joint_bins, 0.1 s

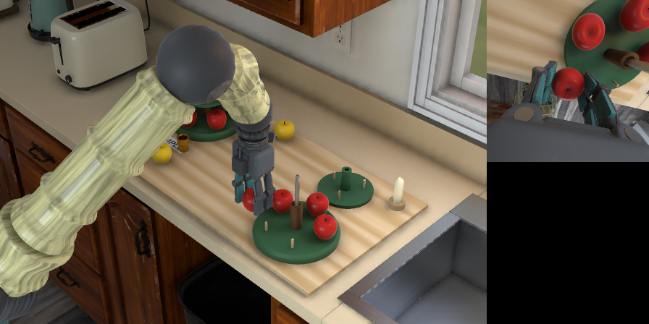R joints 151 31 7 113 -44 -47 39, 666 -359 1015, 0 0 -100, -25 -97 0, 48. Torso joints 636. Camera -479 -1105 2112, 67 45 -59, 54 -84 -2

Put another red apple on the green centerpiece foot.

129 131 126 128 126 127 127 87 128
